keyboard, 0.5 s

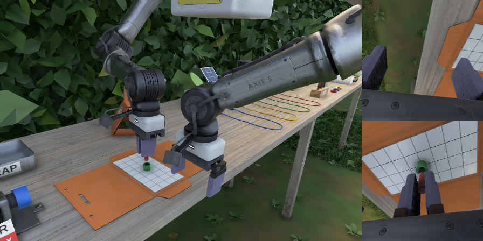R -77 312 594, 0 100 0, -60 0 80, 11. L 46 313 476, -3 100 4, -72 -5 70, 94. Base. Camera 377, 2 35 93, 100 -5 0

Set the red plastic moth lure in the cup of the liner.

R> d2 f11 x2
